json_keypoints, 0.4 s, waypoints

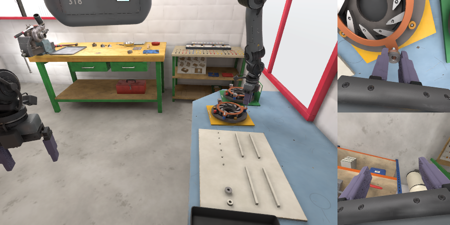R 307 -243 259, 0 0 -100, 0 100 0, 94. L -29 723 100, 0 0 -100, -53 85 0, 23. Base. Camera 753 -5 613, -82 25 -52, 30 95 -1
{"right": {"points": [307.4, -243.0, 378.9, 307.2, -300.0, 258.9, 307.3, -186.0, 258.9]}, "left": {"points": [-28.6, 723.2, 219.8, -40.2, 741.2, 99.7, -17.2, 704.7, 99.8]}, "base": [0.0, 0.0, 0.000]}

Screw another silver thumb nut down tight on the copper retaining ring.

{"right": {"points": [307.5, -242.8, 378.9, 307.4, -299.8, 258.9, 307.5, -185.8, 258.9]}, "left": {"points": [-28.1, 723.2, 216.7, -33.8, 731.7, 96.7, -22.9, 714.4, 96.7]}, "base": [-0.1, 0.1, 0.000]}
